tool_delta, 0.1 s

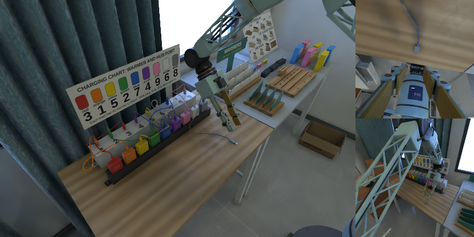R 236 636 676, 48 74 -48, 69 2 72, 46. Camera 744, -1 66 75, 100 2 0

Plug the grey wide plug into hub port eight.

R505499509500498504500
